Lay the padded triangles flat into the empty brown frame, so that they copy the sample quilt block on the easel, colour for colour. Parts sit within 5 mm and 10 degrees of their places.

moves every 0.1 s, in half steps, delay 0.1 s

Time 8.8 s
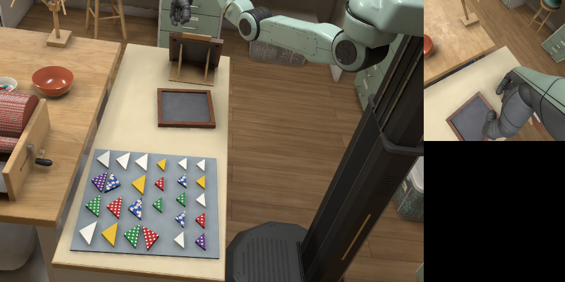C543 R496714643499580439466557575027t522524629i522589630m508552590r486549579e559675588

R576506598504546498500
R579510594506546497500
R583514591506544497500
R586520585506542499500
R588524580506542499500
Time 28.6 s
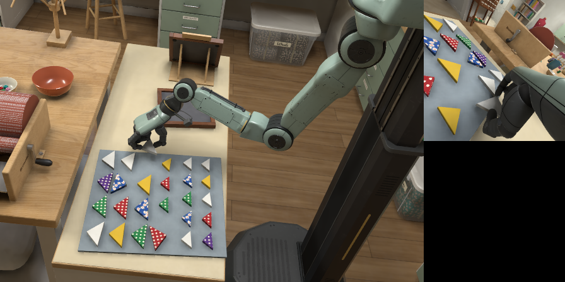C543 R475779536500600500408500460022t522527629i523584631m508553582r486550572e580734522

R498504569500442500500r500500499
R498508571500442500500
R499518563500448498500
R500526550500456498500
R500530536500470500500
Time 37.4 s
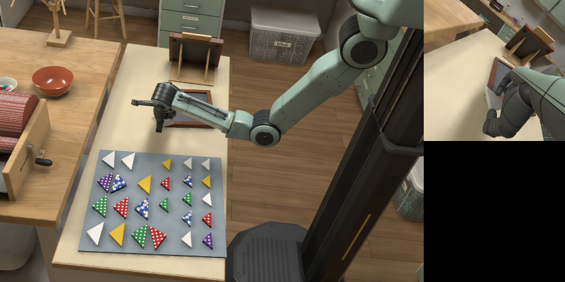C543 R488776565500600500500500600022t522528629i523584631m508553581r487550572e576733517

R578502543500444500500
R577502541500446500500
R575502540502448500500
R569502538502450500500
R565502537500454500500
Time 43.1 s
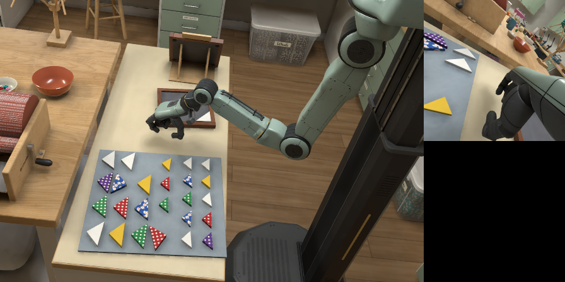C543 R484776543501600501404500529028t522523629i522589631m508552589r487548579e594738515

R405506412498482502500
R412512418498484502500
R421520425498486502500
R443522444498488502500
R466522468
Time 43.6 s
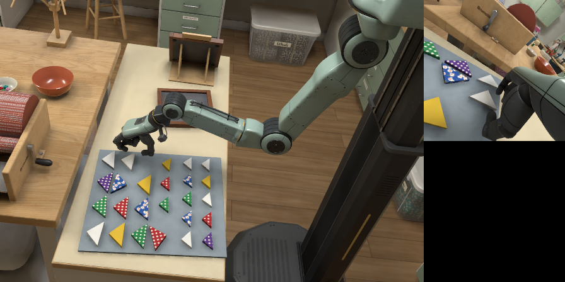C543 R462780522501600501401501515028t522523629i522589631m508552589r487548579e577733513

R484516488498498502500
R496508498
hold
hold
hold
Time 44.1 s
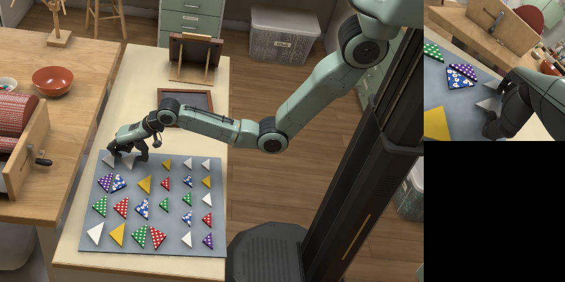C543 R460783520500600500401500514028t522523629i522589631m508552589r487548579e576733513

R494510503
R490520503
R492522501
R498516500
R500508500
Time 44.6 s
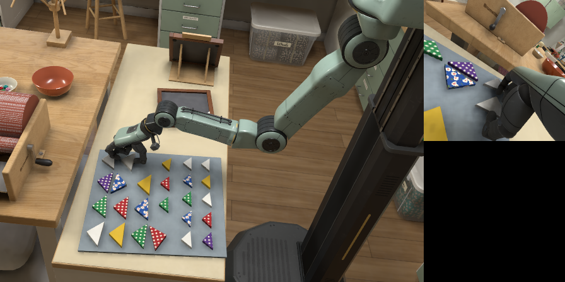C543 R458787521500600500401500514028t522523629i522589631m508552589r487548579e574732513

hold
hold
Rt500501500i500498500
Rt501504500i501495500
Ri501495500
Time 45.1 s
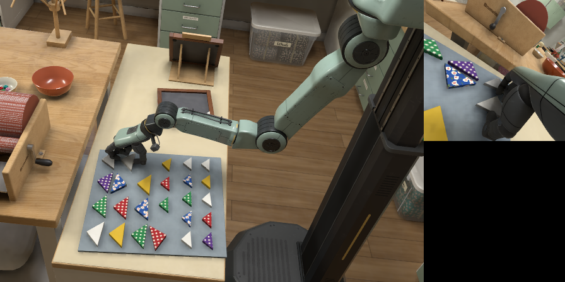C543 R458787521500600500401500514026t522524629i522587631m508552589r487548579e575732513

Rt501505500i501495500
Rt500502500i501495500
Rt500501499i500498499
Rt500502499i500497498m500500497r500500497
Rm500500496r500500496
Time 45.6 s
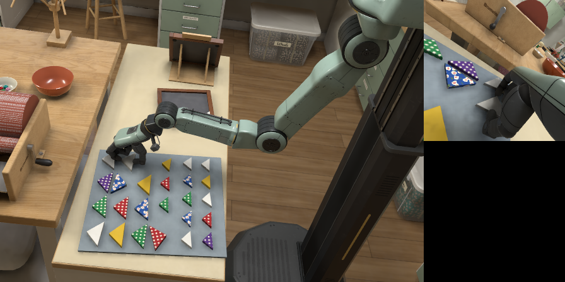C543 R458787521500600500401500514022t522527629i523584630m508552588r487548579e575732513

Rt500504499i500496499
Rt500503499m500500496r500500497
Rm500500496r500500497
R500500500
R500496500m500501497r500501498
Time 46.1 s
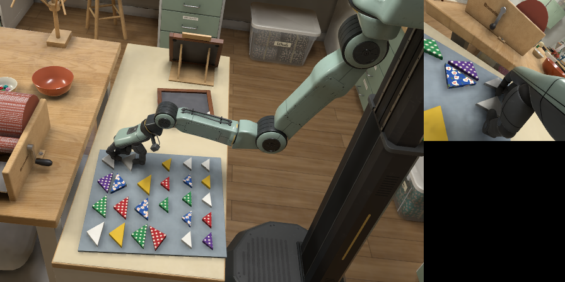C543 R458787521500600500401500514022t523527629i523584630m508552582r487548573e575732513

R500486500
R500470500
R502458504500502500500
R510458515500510500500
R518466530500518500500
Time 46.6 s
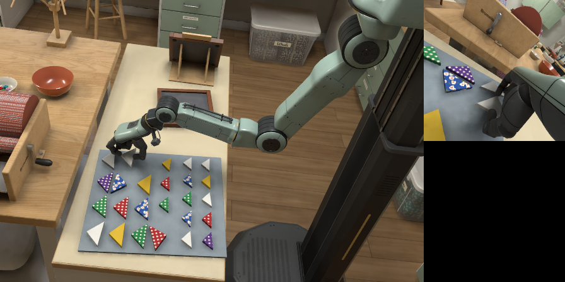C543 R459779522500600500402500518022t523527629i522584631m508553580r487549572e575732513

R532480553500532500500
R547492575500546498500
R559500592500556498500
R562500602502562500500
R564500603502564500500
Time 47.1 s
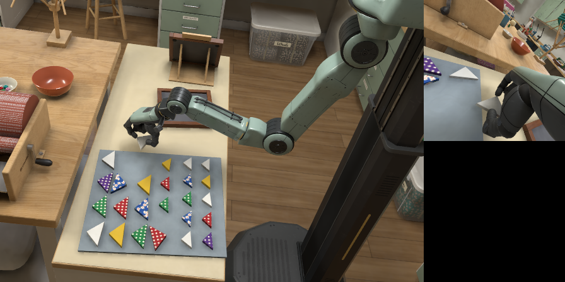C543 R473776543499600499419500559022t523527629i522584631m508553580r487549572e583735515

R564500603502564498500
R565502605502564498500
R565500605502564498500
R565500605502564498500
R565500605502564498500
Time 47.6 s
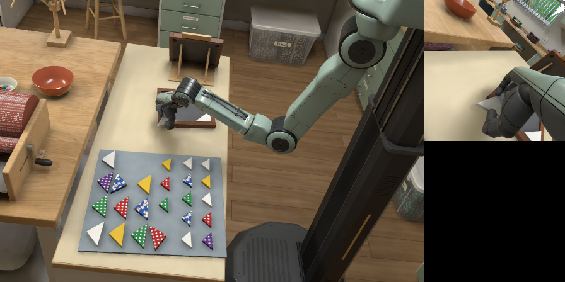C543 R491776572499600499468500595022t523527629i522584631m508553580r487549572e585736519

R565500605502564498500
R565500605502564498500
R565500605502564498500
R567500605502564498500
R565502605502564498500
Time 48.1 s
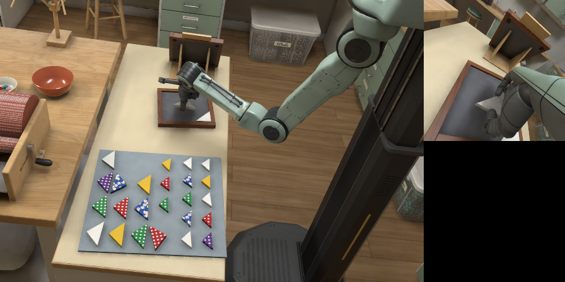C543 R509776601499600499528501596022t523527629i522584631m508553580r487549572e579732529

R562504602502562498500
R555508590500556498500
R547512575500546498500
R532514553502530498500
R517514528502516498500
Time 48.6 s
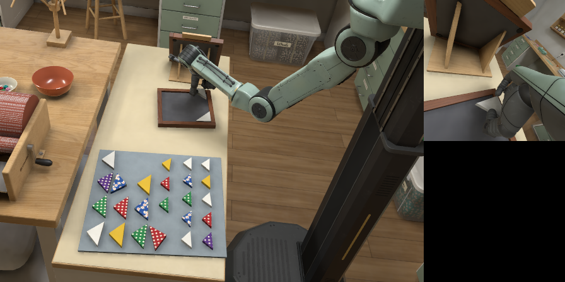C543 R522779624499600499569501573022t523527629i522584631m508553580r487549572e572724544

R507508511502508498500
R502504504
R500502500500500500500
hold
hold
R502504498500496500500
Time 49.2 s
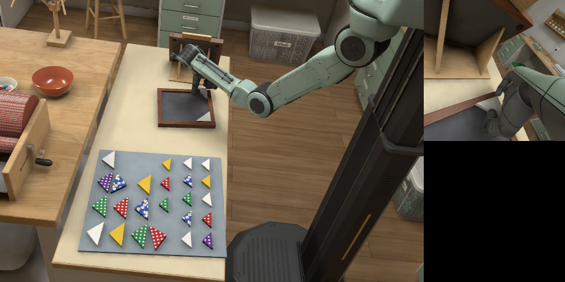C543 R523780625500600500571500570022t523527629i522584631m508553580r487549572e571723546

R502508496
R502510496500498500500
R500510498
R500510500
R500510500
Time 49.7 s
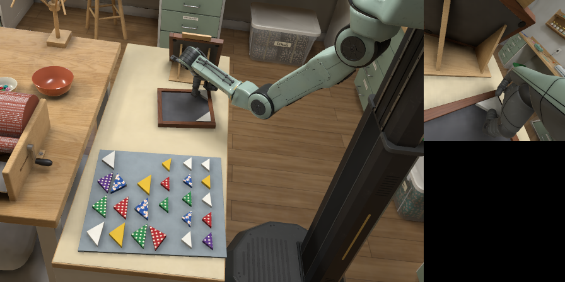C543 R524783624500600500570500572022t523527629i522584631m508553580r487549572e572724545

R500510502
R502508502
R502504502
R502502502
hold
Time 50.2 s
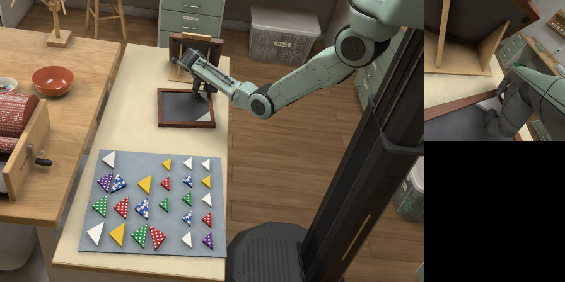C543 R524785625500600500570500572022t523527629i522584631m508553580r487549572e572724545

hold
Rt499502499i500497499r500501499
Rt500501500i500499500r500500499
Rt500499500i500501500r500499500
Rr500499501
Rt500498500i500502500
hold
Rt500497500i499504500
Ri499505500
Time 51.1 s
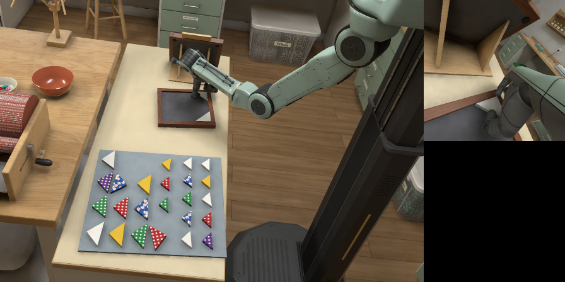C543 R524785625500600500570500572025t522525629i523585630m508553580r487549572e572724545

hold
hold
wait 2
R500494500
R500488500
R500478500500498500500m500499504r500500503
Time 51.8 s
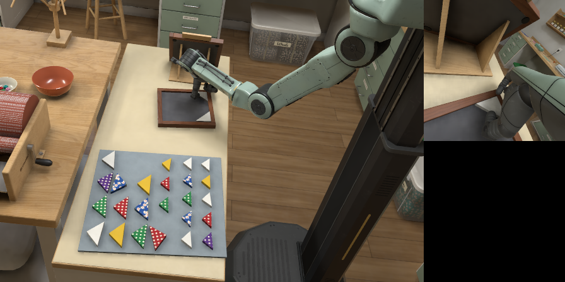C543 R524784625500600500570500572029t522523629i522590630m508553580r487549572e572724545

R497468494500496500500i500499500m500499506r500500505
R491466477500488500500m500500507r500499505
R483472454498476498500m500500505r500499504
R473486421498462496500m500500503
R460496396497450494500m500500502r500500502
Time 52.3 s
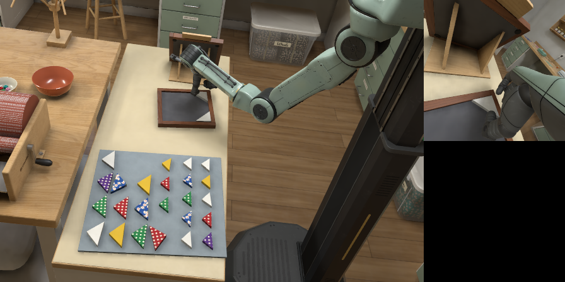C543 R521776618501600499559500581029t522523629i522589630m508553588r487548578e576728537

R456500382497442494500
R454500379497438494500
R455502376497438494500
R453502377498438496500
R453502377498440496500
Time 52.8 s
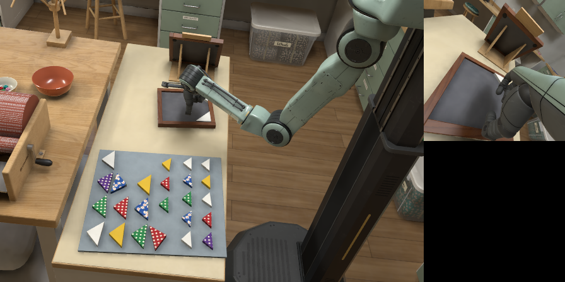C543 R509776585507600501506499600029t522523629i522589630m508553589r487548580e587736520

R453502375499440494500
R455502374499438494500
R455502376500438496500
R453502377500438496500
R453502375500438496500
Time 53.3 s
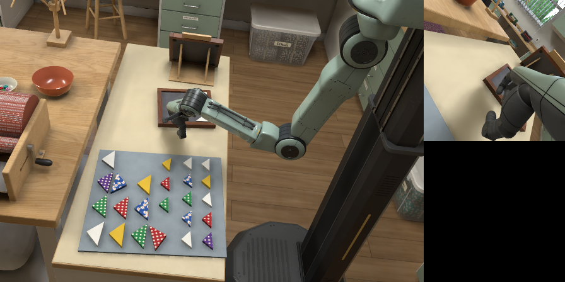C543 R497776551511599507450499587029t522523629i522589630m508553589r487548580e593738511

R455502374502438496500
R455502374502438496500
R455504374502438498500
R455506376502438498500
R458514384502442498500
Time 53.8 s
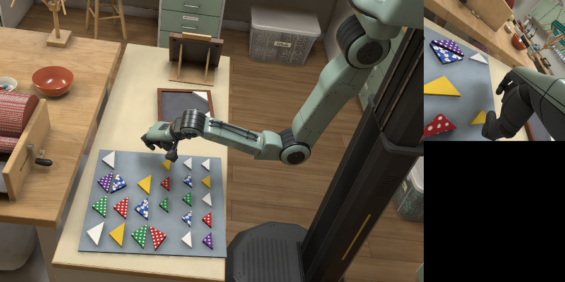C543 R485776517508598517410500544029t522523629i522589630m508553589r487548580e592738506

R464520395502448500500
R473524423500462500500
R485522453498478500500
R494516481498490502500
R497510494
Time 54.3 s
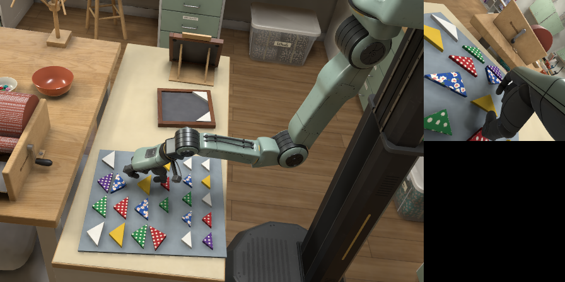C543 R477782496502598522400500509029t522523629i522589630m508553589r487548580e590737503

hold
R500502500498500500500
hold
hold
R496508500
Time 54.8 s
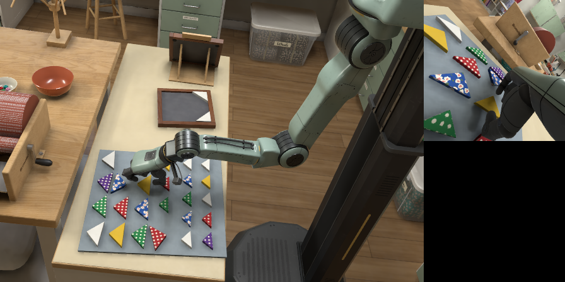C543 R477783496502598521400500509029t522523629i522589630m508553589r487548580e590737503

R492518501500502500500
R492520501
R496516498
hold
hold
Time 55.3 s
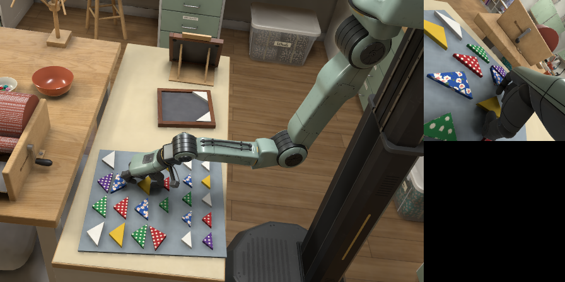C543 R476787496502598521400500510029t522523629i522589630m508553589r487548580e589737503

hold
Rt500502500i501497500
Rt500504500i501495500
Rt500505500
Rt500505499i500495500
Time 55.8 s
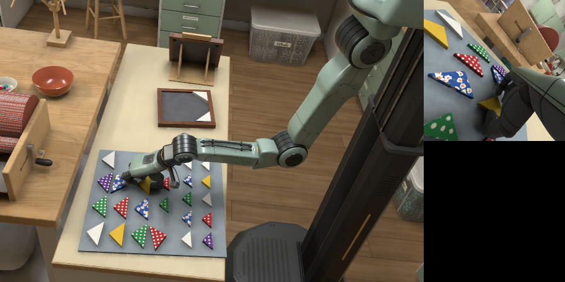C543 R476787496502598521400500510023t522527629i523585630m508553589r487548580e589737503

Ri500495500
Rt500499499i500499499
Rt500501499i501497498m500500497r500501497
Rm500500496r500500496
Rt500503499
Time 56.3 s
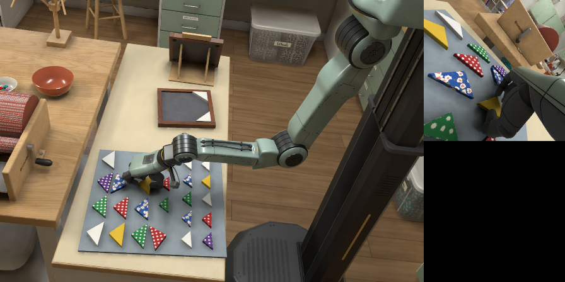C543 R476787496502598521400500510022t523527629i523584630m508553587r487549577e589737503

Rm500500496r500500497
Ri500496499m500500496r500500497
Rm500500496r500501497
hold
R500498500m500500498r500501498
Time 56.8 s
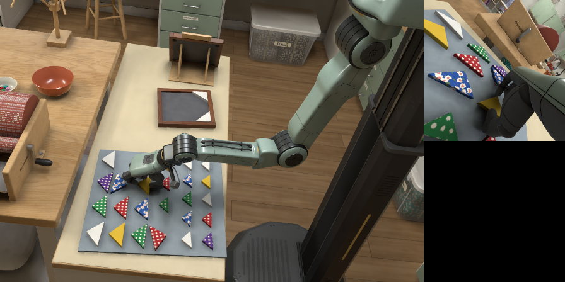C543 R476787496502598521400500510022t523528629i522584630m508553581r487549573e589737503

R500492500
R500480500
R500464502
R503458510500498500500
R509462525500494500500
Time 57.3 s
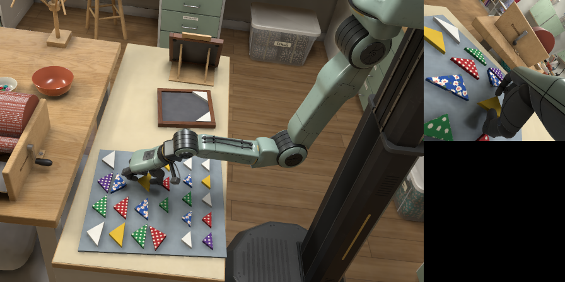C543 R476780496501598521400499509022t523528629i522584630m508553580r487550571e589737503

R518474548500490498500
R527488577500486498500
R533496597500480500500
R537500608500478500500
R539500612500478500500
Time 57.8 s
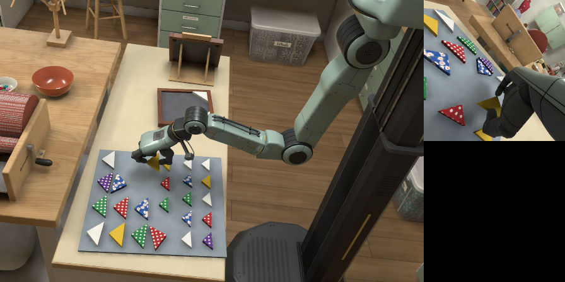C543 R483776518498598520400500493022t523528629i522584630m508553580r487550571e598739510

R539500610500478500500
R539500608502478500500
R537502608502478500500
R537500608502478498500
R539500612502476498500
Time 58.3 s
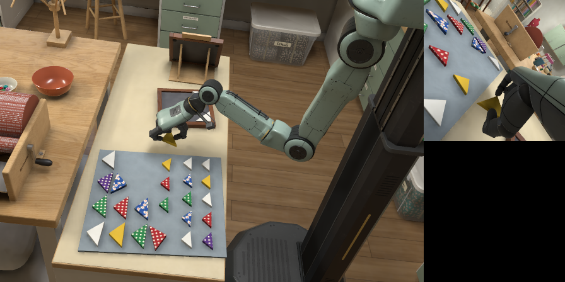C543 R494776549494598519404499471022t523528629i522584630m508553580r487550571e601739516

R539502612502476498500
R540500616500476498500
R540500618500476498500
R542500620502476500500
R542500620502476498500
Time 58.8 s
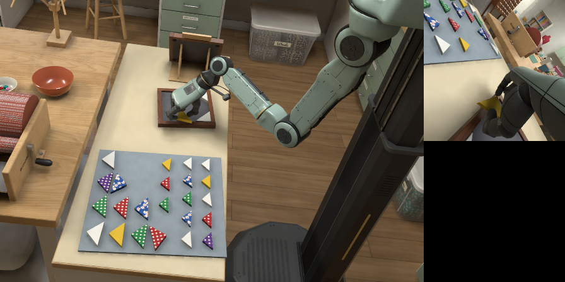C543 R505776581488598517414499449022t523528629i522584630m508553580r487550571e594736531

R540500620502476498500
R540502616502476498500
R536508605502480498500
R530512589500484498500
R521514560500488498500t499502500
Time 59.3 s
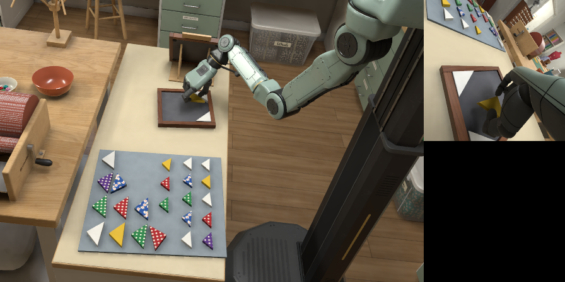C543 R515778612485598514426499432022t523528629i522584630m508553580r487550571e587726555

R512512531502492500500
R505508511
R500504502
hold
hold
